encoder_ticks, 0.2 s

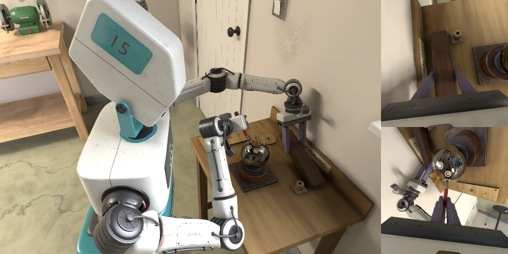R joints 54 -12 -59 111 22 -89 -3, 401 236 216, 51 67 -54, -84 24 -49, 11. L joints 89 38 -90 56 -75 78 -54, 627 261 66, 11 -31 -94, -94 -33 0, 62. Torso joints 215. Base. Camera 238 -567 872, -4 78 -63, 100 1 -5
2665,1908,1377,3316,2302,1037,2013,11,3060,2477,1024,2681,1198,2930,1428,62,215,0,0,2048

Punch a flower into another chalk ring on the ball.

2664,1909,1377,3316,2302,1036,2012,0,3036,2485,1023,2679,1195,2910,1412,52,215,0,0,2048
